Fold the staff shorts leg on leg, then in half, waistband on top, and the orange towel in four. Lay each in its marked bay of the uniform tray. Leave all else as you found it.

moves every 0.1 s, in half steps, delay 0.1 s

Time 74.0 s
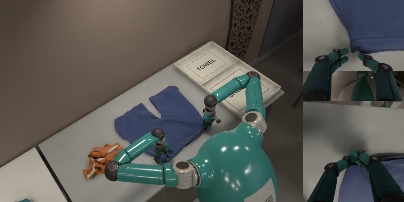C550 R565885516503600496428499431000t500498645i512498644m488508649e628825555 L494882458510598486582500558025t500521646i512480647m488480647e436820412

L497474497t500502500i500498500m500498500
L496474498501500502500
L496474501504500502500t500502500i500498500
L494474502t500501500i500499500m500499500
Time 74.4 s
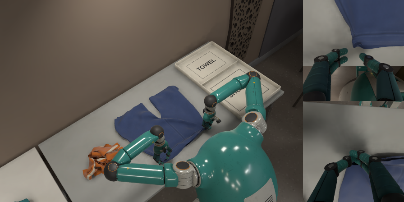C550 R565885516503600496428499431000t500498645i512498644m488508649e628825555 L493876457509599487582500557028t500523646i512478647m488478647e437817410

L496476501501500502500
L497484503
hold
hold
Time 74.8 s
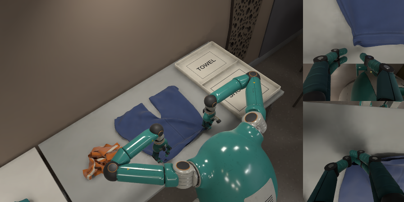C550 R565885516503600496428499431000t500498645i512498644m488508649e628825555 L492872458509599488582500558030t500524646i512477647m488477647e437815410

hold
L488492513501496502500t500501500i500499500m500499500
L474482528503490503500t500502500i500498500m500498500
L462474542504486505500
